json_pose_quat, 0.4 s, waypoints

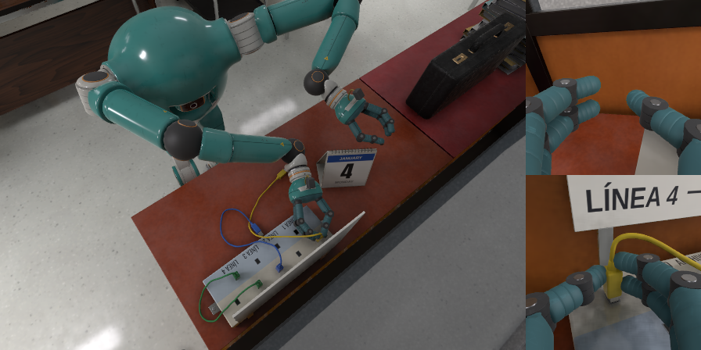R 725 72 76, 94 -29 -15, -29 -96 6, 7, tips 0 -13 144, 12 8 146, -12 13 146. L 613 357 163, 95 28 -14, 26 -95 -15, 22, tips 0 20 145, 12 -19 146, -12 -19 147. Base. Camera 839 -189 844, -38 27 -89, 54 84 2
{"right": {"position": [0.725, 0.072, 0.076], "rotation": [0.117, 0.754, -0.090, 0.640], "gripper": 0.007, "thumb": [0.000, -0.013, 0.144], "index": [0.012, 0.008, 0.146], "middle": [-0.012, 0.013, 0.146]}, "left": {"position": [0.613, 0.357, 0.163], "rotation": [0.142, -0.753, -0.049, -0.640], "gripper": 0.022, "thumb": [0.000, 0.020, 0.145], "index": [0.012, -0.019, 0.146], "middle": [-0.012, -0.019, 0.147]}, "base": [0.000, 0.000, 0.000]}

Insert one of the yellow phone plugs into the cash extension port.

{"right": {"position": [0.725, 0.072, 0.064], "rotation": [0.117, 0.756, -0.089, 0.638], "gripper": 0.000, "thumb": [0.000, 0.013, 0.129], "index": [0.012, -0.012, 0.135], "middle": [-0.012, -0.010, 0.135]}, "left": {"position": [0.613, 0.357, 0.162], "thumb": [0.000, 0.021, 0.145], "middle": [-0.012, -0.020, 0.147]}}
